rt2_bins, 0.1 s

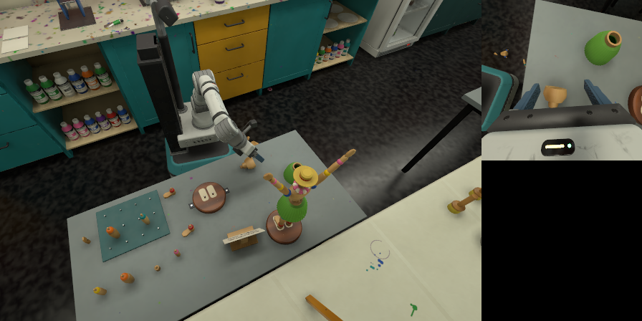R 226 -591 817, 53 5 -84, 36 -92 18, 89. Base. Camera 7 -1187 1662, 15 55 -82, 97 -24 1

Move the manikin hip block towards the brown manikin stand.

0 114 128 124 141 111 118 49 128 128 128
